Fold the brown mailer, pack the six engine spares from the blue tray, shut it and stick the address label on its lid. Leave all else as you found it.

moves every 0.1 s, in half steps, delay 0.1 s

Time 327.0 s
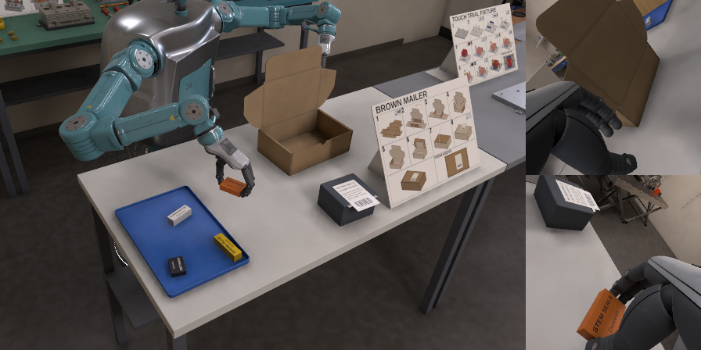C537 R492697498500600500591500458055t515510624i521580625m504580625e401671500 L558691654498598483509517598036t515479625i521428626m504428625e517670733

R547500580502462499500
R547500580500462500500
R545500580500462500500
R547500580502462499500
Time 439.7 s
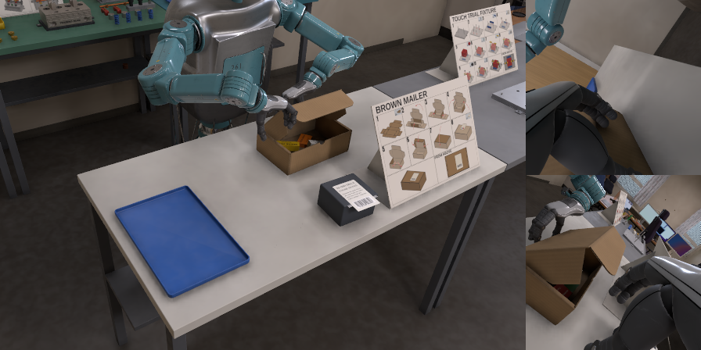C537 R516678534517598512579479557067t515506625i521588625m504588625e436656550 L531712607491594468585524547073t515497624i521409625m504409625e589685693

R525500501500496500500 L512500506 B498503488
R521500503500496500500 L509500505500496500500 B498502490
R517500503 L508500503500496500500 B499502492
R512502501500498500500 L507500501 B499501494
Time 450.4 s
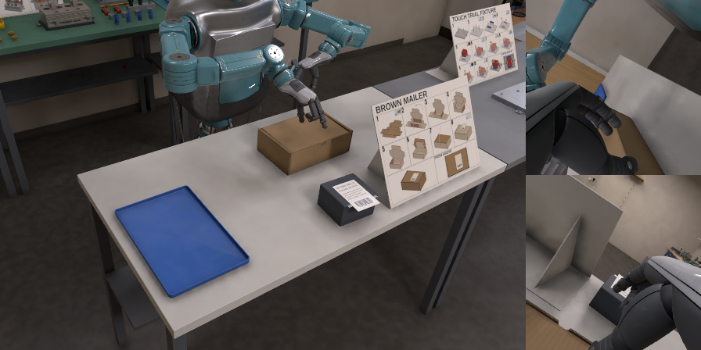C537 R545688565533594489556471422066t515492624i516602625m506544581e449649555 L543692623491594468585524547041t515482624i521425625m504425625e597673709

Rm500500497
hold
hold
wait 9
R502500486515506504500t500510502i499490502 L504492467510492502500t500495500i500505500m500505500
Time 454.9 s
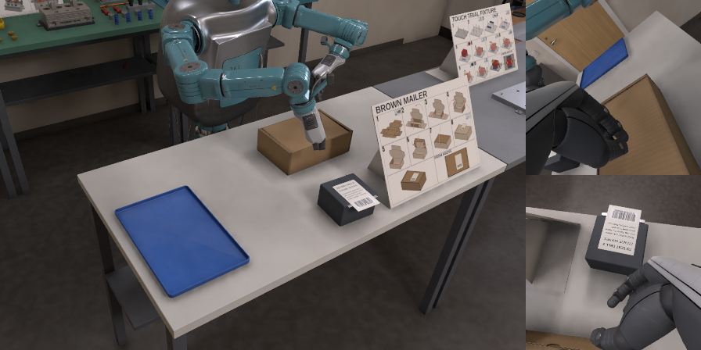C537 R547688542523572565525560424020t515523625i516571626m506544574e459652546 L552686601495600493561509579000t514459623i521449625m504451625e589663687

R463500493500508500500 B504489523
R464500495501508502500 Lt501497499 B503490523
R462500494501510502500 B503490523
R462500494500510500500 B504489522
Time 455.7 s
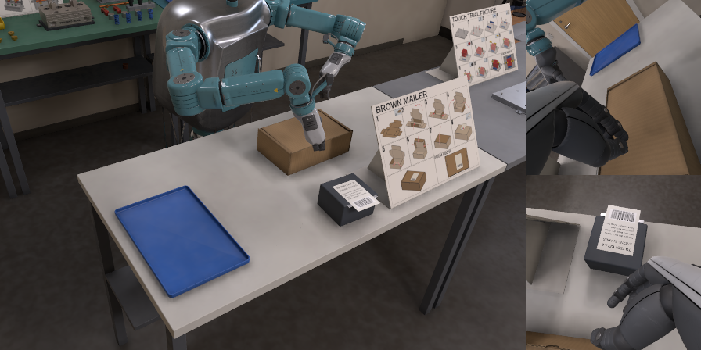C537 R547688541524572565525560424020t515523625i516571626m506544574e457653531 L559686605496600492548509587000t515459624i521449625m504451625e582663696

R473500495501506502500 B502492517
R475500494501506502500 B502492515
R479498497500506500500e474492497 B502493513
R483500497500504500500 B502495511
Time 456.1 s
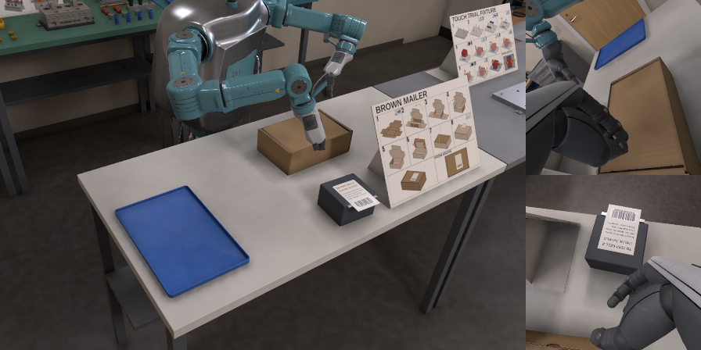C537 R547688541523572565525561424020t515523625i516571626m506544574e458653528 L561686607496600492544509589000t515459624i521449625m504451625e580663698

R486500498500504500500 B502496509
R488500499 B501497507
R492500497500502500500 B500498505
hold
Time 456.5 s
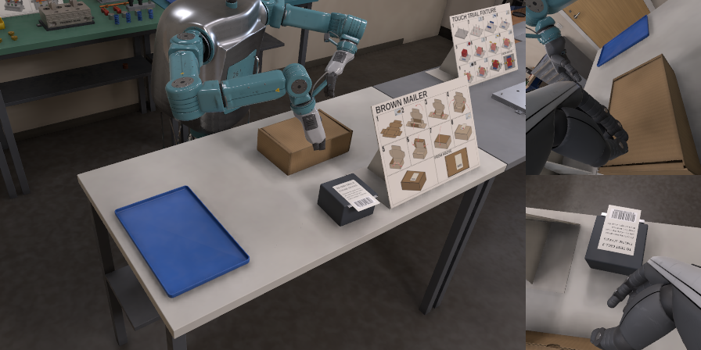C537 R547688541523572565525561424020t515523625i516571626m506544574e457652525 L562686608496600492542509591000t515459624i521449625m504451625e579663700

hold
hold
R504506476507512497500
R508510452515526490500
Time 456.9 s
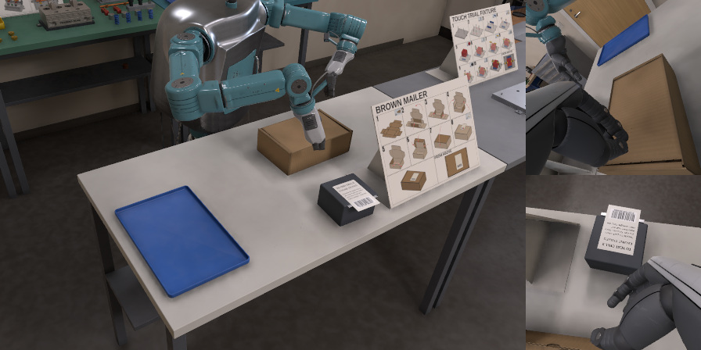C537 R547688541524572565524561424020t515523625i516571626m506544574e457653525 L562686608496600492541509591000t515459624i521449625m504451625e579663700

R510512442519532489500 Li499503500
R511512444517532490500
R513512445517530490500
R513512443517530490500
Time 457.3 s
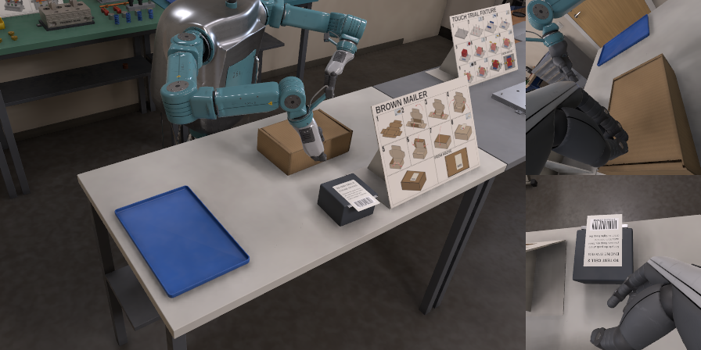C537 R550690529544560566512569429020t515523625i516571626m506544574e454656525 L562686608496600492541509591000t514459624i521449626m504451625e579663700

R511512444517532490500
R511512444517532490500 Li500503499
R512512446517530490500
R512512446517530490500
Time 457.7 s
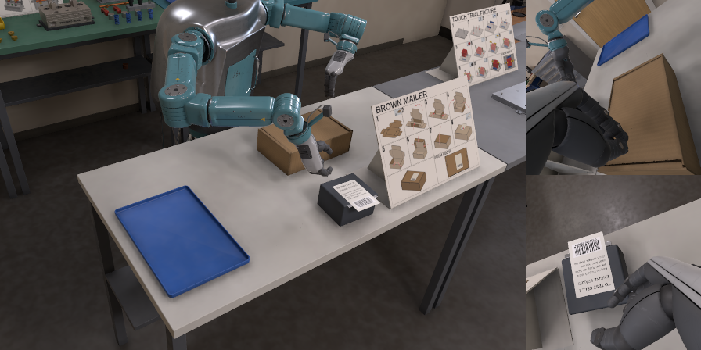C537 R553692518561549562503577436020t515523625i516571626m506544574e453658525 L562686608496600492541509591000t514459624i521449626m504451625e579663700

R513514447517532490500
R513512447517532490500 Li500502499
R513512447517532490500
R513512447517530490500
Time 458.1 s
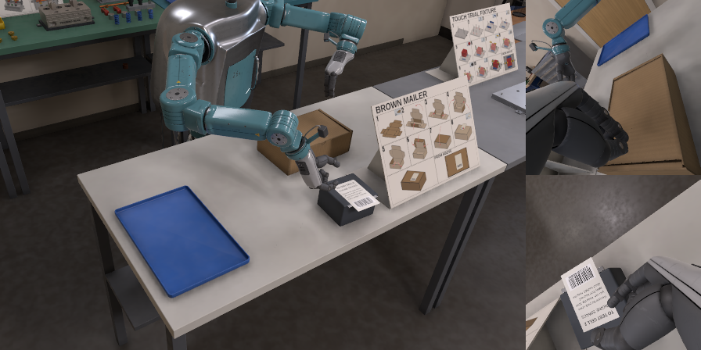C537 R557694504579534550495586448020t515523625i516571626m506544574e454661525 L562686608496600492541509591000t514459624i521450626m504451625e579663700

R512514450517528490500
R512520455515526490500
R512530455512522492500e518512505
R512540456508518494500e525512506
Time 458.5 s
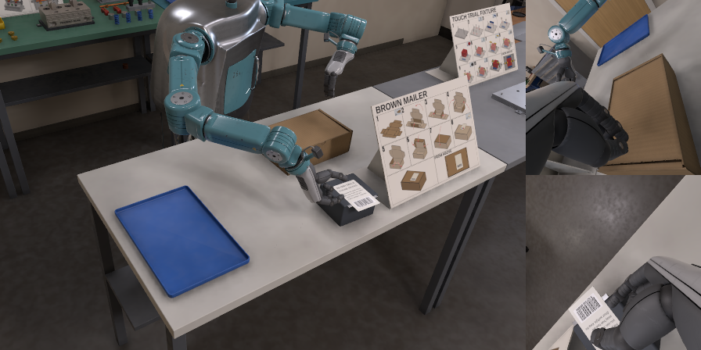C537 R559697495589524538493591459020t515523625i516571626m506544574e456663525 L562686608496600492541509591000t514459624i521449625m504451625e579663700

R510554462505512497500 Li500503499
R509562472
R504542485
hold
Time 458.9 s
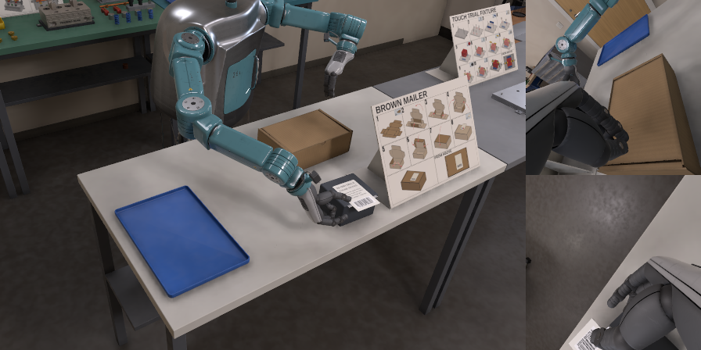C537 R562707486593520531492593464020t515523625i516571626m506544574e463667527 L562686608496600492541509591000t514459624i521450625m504451625e579663700

R499500498
hold
hold
R515498513t500502500
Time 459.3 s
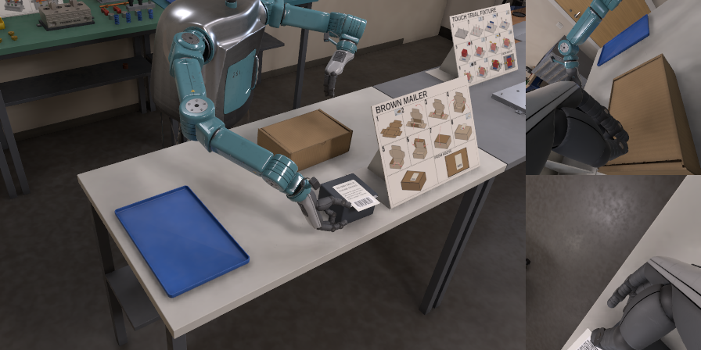C537 R562709485593520531492593464020t515523625i516571626m506544574e464668527 L562686608496600492541509591000t515459624i522450625m504451625e579663700

R529496524t500507499i500494499m500500499
R534498526t500503500i500498500m500499500
R529498519t500506499i500495499m500499500
R527498518t501515496i501487496m500500498
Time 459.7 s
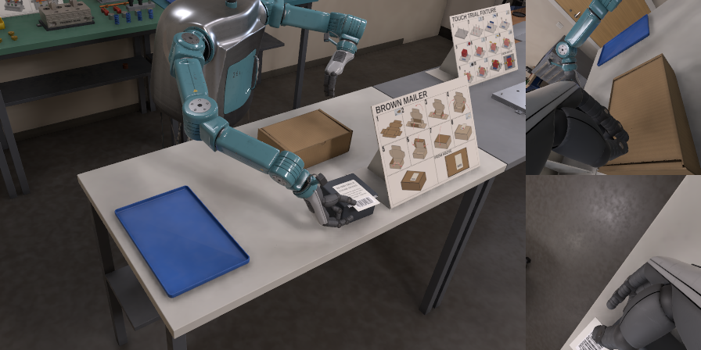C537 R567709489593520531492593464014t515527624i516568625m506543574e466668528 L562686608496600492541509591000t515459624i522450625m504451625e579663700

R525500515t500502500i500498500m500501500
R515500508t500495501i499504501
R507500505m500500502
Rm500500502
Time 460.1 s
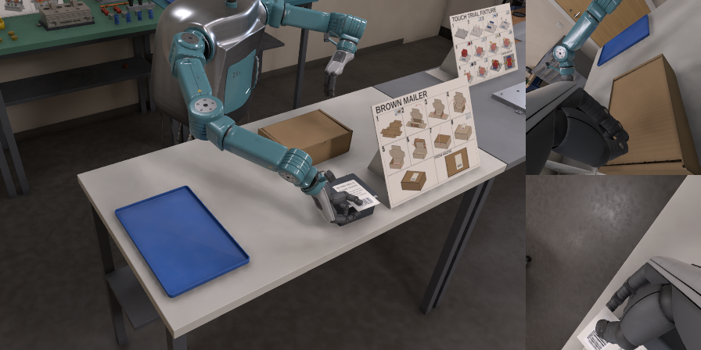C537 R571709492593520531492593464007t515532624i516564625m506544573e469668529 L562686608496600492541509591000t515459624i522450625m504451625e579663700

Rt500503500i500499500m500500501
Rt500506500i500497500
hold
Rt500504500i500497500
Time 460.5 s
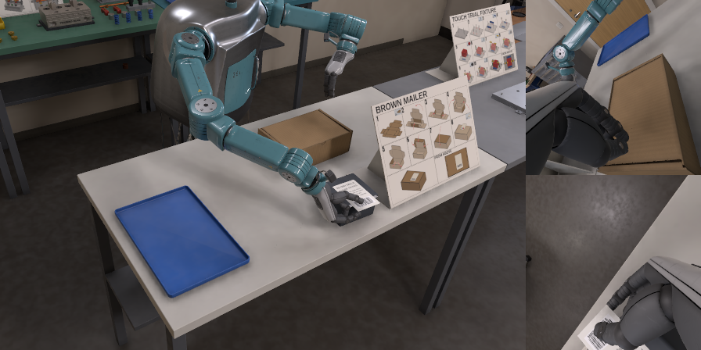C537 R571708492593520531492593464008t515532624i515565625m506544574e470668529 L562686608496600492541509591000t515459624i522450625m504451625e579663700

Rt500504500i500497500
Rt500504500i500497500
Rt499504500i500497500
Rt499504500i500497500
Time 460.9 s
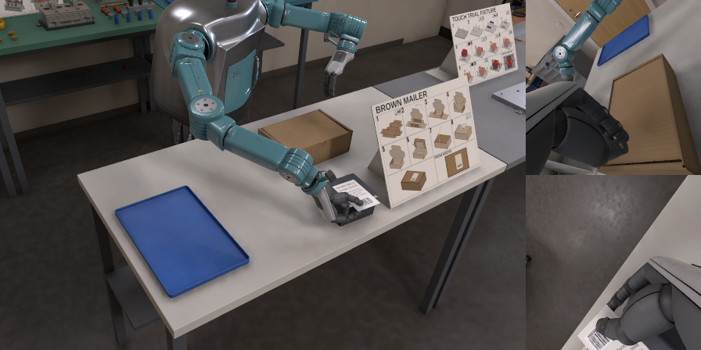C537 R571708492593520531492593464001t515536624i515561625m506544574e470668529 L562686608496600492541509591000t515459624i522450625m504451625e579663700

Rt500504500i501496500
Rt500504500i500496500
Rt500504500i500496500
Rt500503500i500496500
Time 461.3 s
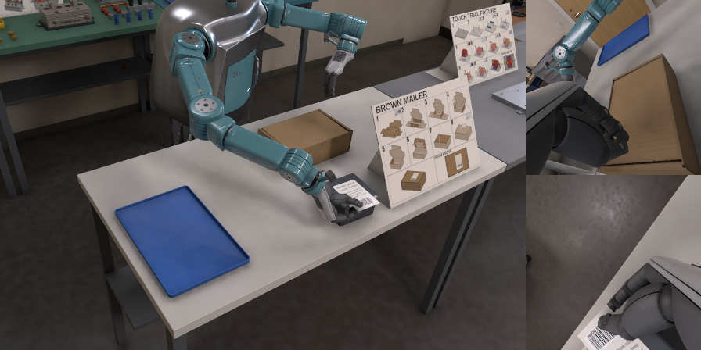C537 R571708492593520531492593464000t515541625i516557625m506544574e470668529 L562686608496600492541509591000t515459624i522450625m504451625e579663700

Rt500501500i500496500
Rt501506498i501495498
Rt502517493i503485493m500500497
Rt503527486i505476487
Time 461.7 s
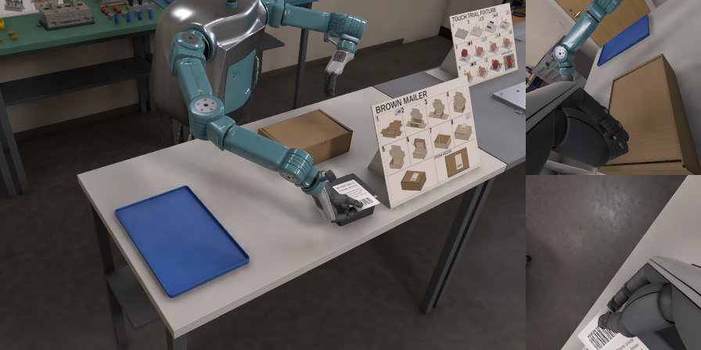C537 R571708492593520531492593464000t515542625i516555625m506544574e470668529 L562686608496600492541509591000t515459624i522450625m504451625e579663700

Rt503528485i505475486m500500497
Rt503527486i505475487m500500497
Rm500500497
Rm500500497e499520503
Rm500500497e499530507
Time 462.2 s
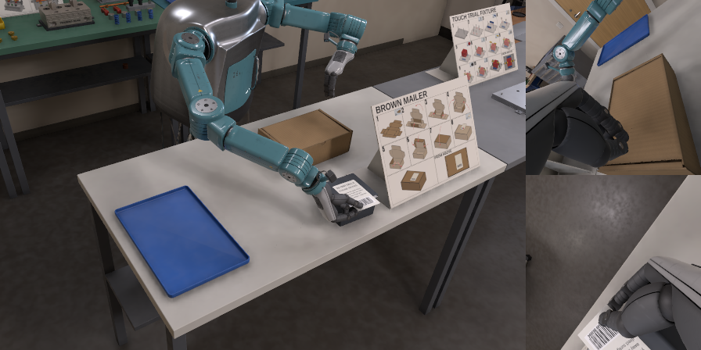C537 R572708492593520532492593464000t516544624i516554624m506545570e470670529 L562686608496600492541509591000t515459624i522450625m504451625e579663700

R500502500500502500500e502530508
Rm500500497e502526508
Rt502524488i505478489e504526509
Rt502527486i505475487m500500497e507526510
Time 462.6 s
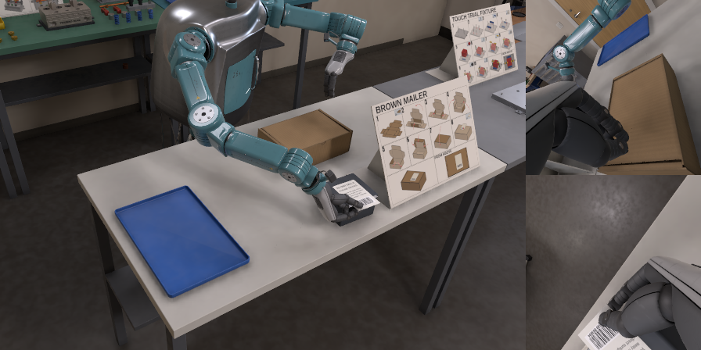C537 R572708492593520531492593464000t516544624i516554624m506545568e471676531 L562686608496600492541509591000t515459624i522450625m504451625e579663700

Rm500500497e509528514
Rm500500497e511528515
Rm500500497e511526515
Re514524515
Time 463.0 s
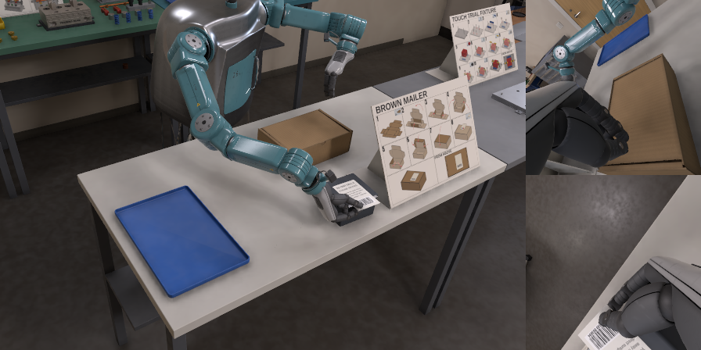C537 R572708492593520532492593464000t516544624i516554624m506546566e473681534 L562686608496600492541509591000t515459624i522450625m504451625e579663700

R499494498
R498480501e504504505
R497460504503500501500e501494497
R495446509506500504500t502524488i504477488m500499498
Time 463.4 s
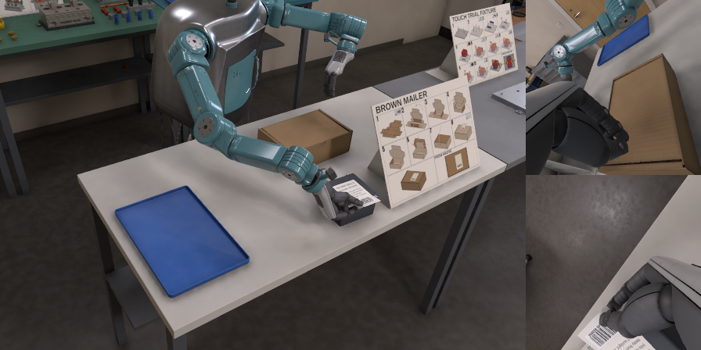C537 R571704493593520532492593465000t515544623i517553624m506546564e475682535 L562686608496600492541509591000t515459624i522450625m504451625e579663700

R493436514510498506500t502518492i503483492
R492426521514496507500t503519491i503482491
R491426528517496507500t502514495i501488495m500500499
R489436536515496508500t502512495i500489495
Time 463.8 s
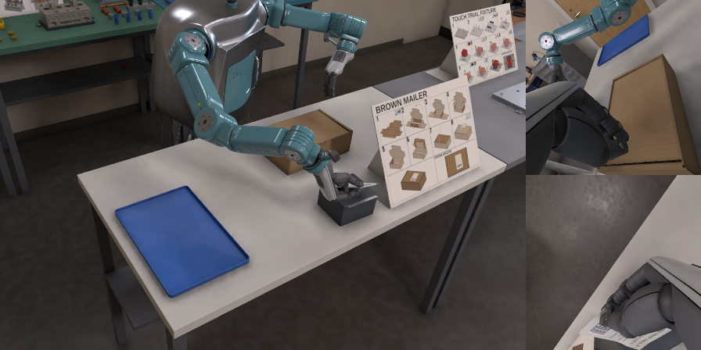C537 R570692496591521535488596473000t515544623i518553624m506545563e475678533 L562686608496600492541509591000t515459624i522450625m504451625e579663700

R483454548512496506500
R477476562509496505500t503516494i501486494
R473492573508496503500t503519492i502483492
R471500578505496502500t504521490i503480491
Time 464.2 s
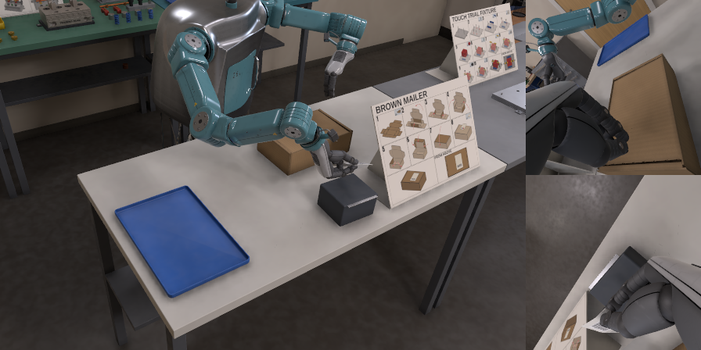C537 R565683510590522539484597481000t514544624i518554625m506545562e470679532 L562686608496600492541509591000t515459624i522450625m504451625e579663700

R472504580505496502500t504524489i503478489
R472506580506498504500t505526487i503475487
R472506580506498504500e461520501
R470504581505496502500
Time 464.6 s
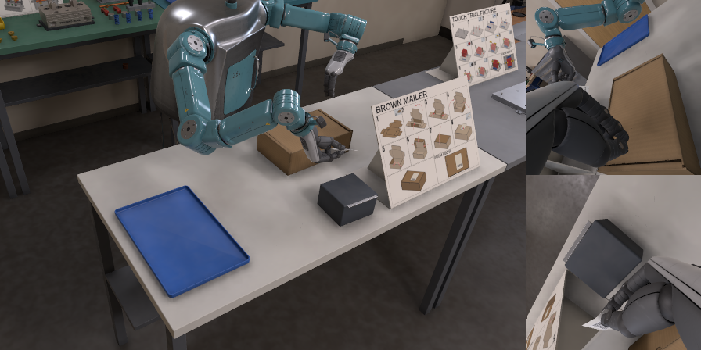C537 R559684527589523540482597484000t513545623i517554624m506545562e462685532 L562686608496600492541509591000t515459624i522450625m504451625e579663700

R470504581507496501500
R472504580506498504500
R472504580506498504500
R472504580505496502500
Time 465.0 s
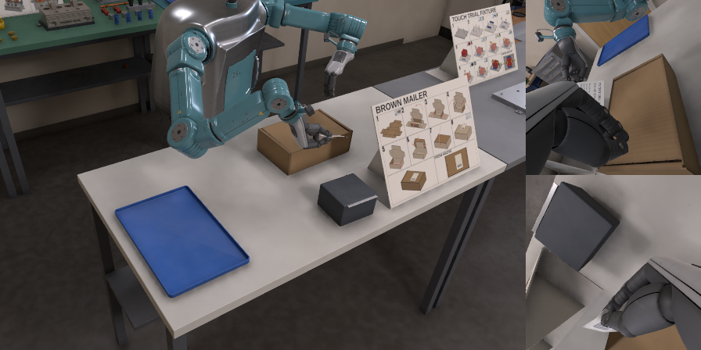C537 R553685542588523542481597487000t513545623i516554624m506545562e457688533 L562686608496600492541509591000t515459624i522450625m504451625e579663700

R472504576505496502500
R476504567505498502500
R481502562505496502500e524546531
R480502565t508526487e574598580
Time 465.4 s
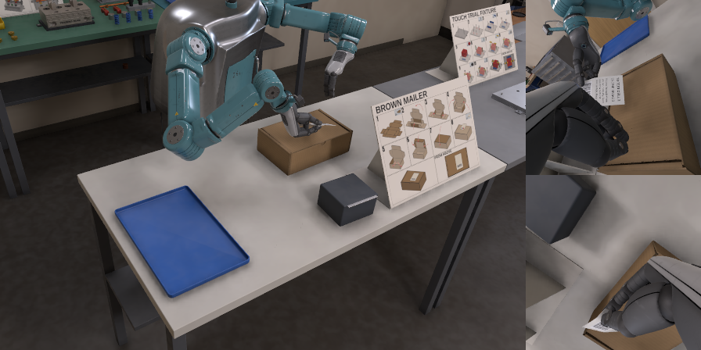C537 R547685560587522544480597490000t513545623i516554624m506545562e456694536 L562686608496600492541509591000t515459624i522450625m504451625e579663700

R477506568504498503500e599614619
R481506553505500502500e576576599
R491502527e534530548
Rt507523489i504478489e511506513
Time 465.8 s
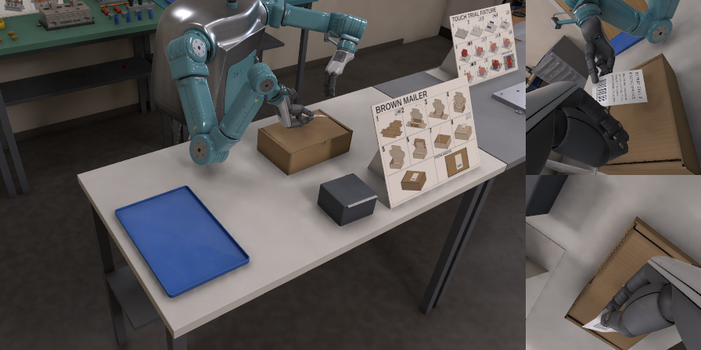C537 R543686571587521545479598493000t514545623i516553624m506545562e470711554 L562686608496600492541509591000t515459624i522450625m504451625e579663700

Rt507516493i503485493
Rt506510496i501490496
hold
R500502500
